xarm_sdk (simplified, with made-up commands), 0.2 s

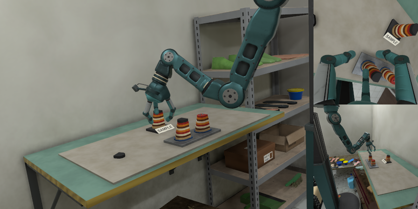R 491 170 125, 33 -19 -92, -3 -98 19, 59, tips 0 -38 152, 33 19 152, -33 19 152. Base. Camera -428 905 409, 77 -61 -20, -64 -76 -11
arm.set_servo_cartesian([490.9, 169.7, 124.6, 168.3, -19.3, 2.0])
arm.set_gripper_position(338)
arm.move_thumb(0.0, -37.9, 152.4)
arm.move_index(32.6, 18.8, 152.1)
arm.move_middle(-32.5, 18.8, 152.4)
base.move(0.0, 0.0, 0.0)

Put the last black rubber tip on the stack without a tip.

arm.set_servo_cartesian([503.3, 224.8, 112.3, 168.9, -19.2, 17.4])
arm.set_gripper_position(340)
arm.move_thumb(0.0, -37.9, 152.2)
arm.move_index(32.9, 18.6, 152.0)
arm.move_middle(-32.3, 19.3, 152.4)
